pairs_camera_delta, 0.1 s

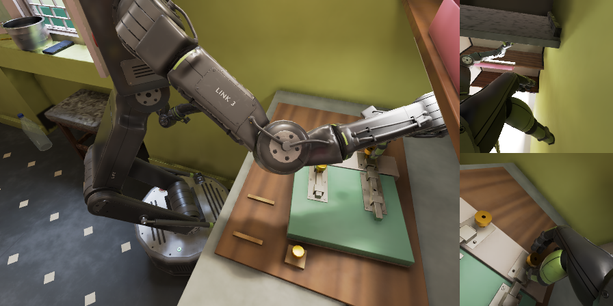R 382 -12 652, 3 70 71, 14 -70 69, 34, tips 15 22 124, 24 71 125, 7 72 126, -10 40 66, -21 39 60. L -113 -273 1036, 44 -88 -18, -76 -47 45, 96, tips 15 12 123, 21 -106 124, 4 -106 125, -13 -107 122, -28 -104 102. Base. Camera 1344, -3 -70 -72

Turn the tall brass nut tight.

R: position x=+1 y=+0 z=+0 rotation rx=-0.1 ry=+0.7 rz=+1.1 grip=-8 thumb thumb_x=+0 thumb_y=+4 thumb_z=+1 index index_x=+0 index_y=-3 index_z=+1 middle middle_x=+0 middle_y=-6 middle_z=+0 ring ring_x=+0 ring_y=+0 ring_z=+0 little little_x=+0 little_y=+0 little_z=+0 | L: position x=+0 y=+0 z=+0 | base forward=+0 left=+0 turn_left=+0.0
